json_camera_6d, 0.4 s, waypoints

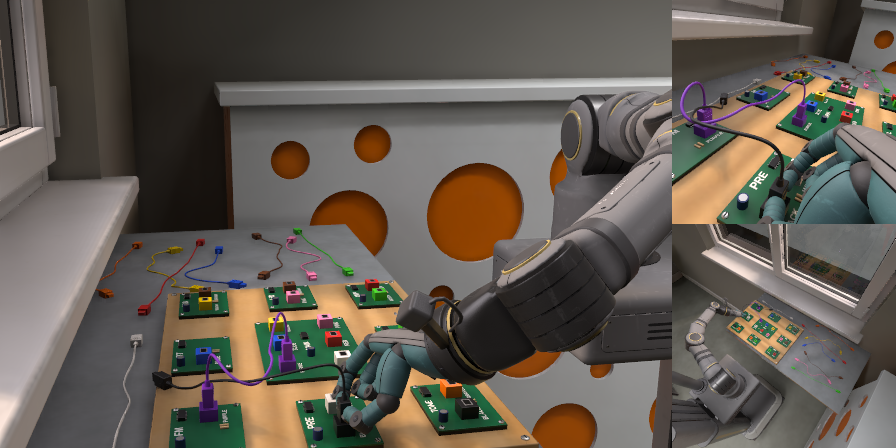R 6 165 632, -59 80 9, -25 -28 93, 3, tips 17 28 89, 16 49 91, 5 37 53. Base. Camera 1133, -1 -98 -22
{"arm": {"position": [0.006, 0.165, 0.632], "rotation": [-0.770, -0.523, -0.366, -0.249, -0.281, 0.927], "gripper": 0.003, "thumb": [0.017, 0.028, 0.089], "index": [0.016, 0.049, 0.091], "middle": [0.005, 0.037, 0.053]}, "base": [0.000, 0.000, 0.000]}

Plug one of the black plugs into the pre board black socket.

{"arm": {"position": [0.007, 0.163, 0.630], "rotation": [-0.769, -0.523, -0.366, -0.249, -0.282, 0.926], "gripper": 0.006, "thumb": [0.017, 0.025, 0.089], "index": [0.016, 0.051, 0.091], "middle": [0.006, 0.037, 0.053]}, "base": [0.000, 0.000, 0.000]}
